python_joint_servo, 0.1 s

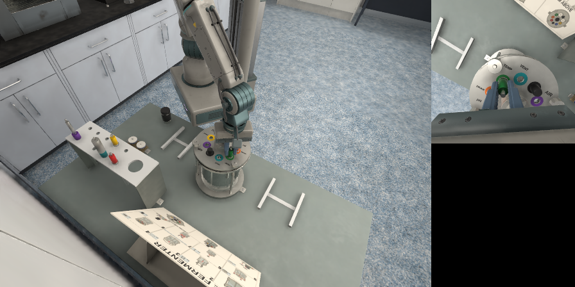R joints -54 33 38 113 -28 44 34, 111 458 252, 0 0 -100, 96 -28 0, 17. Torso joints 590. Base. Camera 343 852 840, -26 -58 -77, -93 38 3
arm.servo_j([-0.940, 0.569, 0.659, 1.970, -0.496, 0.768, 0.600])
arm.gripper.move(0.017)
torso.move(0.590)
base.move(0.000, 0.000, 0.000)

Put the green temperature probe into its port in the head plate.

arm.servo_j([-0.949, 0.582, 0.647, 1.971, -0.509, 0.757, 0.609])
arm.gripper.move(0.000)
